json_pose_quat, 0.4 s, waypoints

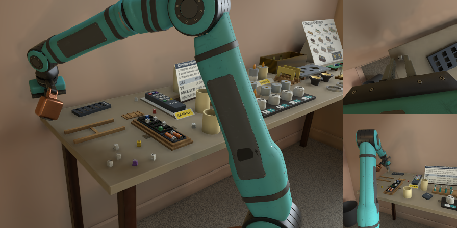R 696 544 34, 37 6 -93, 18 -98 1, 24. Camera -440 479 470, 86 -31 -39, -33 -94 3
{"arm": {"position": [0.696, 0.544, 0.034], "rotation": [0.013, -0.977, -0.092, -0.190], "gripper": 0.024}}

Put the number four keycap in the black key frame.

{"arm": {"position": [0.700, 0.545, 0.021], "rotation": [0.013, -0.977, -0.095, -0.191]}}
